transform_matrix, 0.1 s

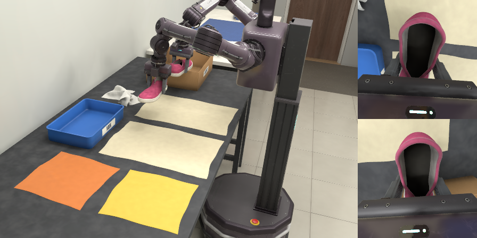R 443 22 155, 3 0 -100, 100 -1 3, 56. L 441 327 155, 3 0 -100, -100 -4 -3, 57. Base. Camera -189 1843 845, 29 -84 -45, -94 -35 6
right matrix: 0.012 0.999 0.032 0.443 1.000 -0.012 0.001 0.022 0.001 0.032 -1.000 0.155; gripper: 0.056
left matrix: 0.036 -0.999 0.034 0.441 -0.999 -0.036 -0.001 0.327 0.002 -0.034 -0.999 0.155; gripper: 0.057
base: 0.000 0.000 0.000

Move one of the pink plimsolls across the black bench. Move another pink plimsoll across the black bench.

right matrix: 0.012 0.999 0.032 0.442 1.000 -0.012 0.000 0.022 0.000 0.032 -0.999 0.155; gripper: 0.047
left matrix: 0.034 -0.999 0.036 0.441 -0.999 -0.033 0.001 0.327 0.000 -0.036 -0.999 0.155; gripper: 0.048
base: -0.037 0.046 0.009
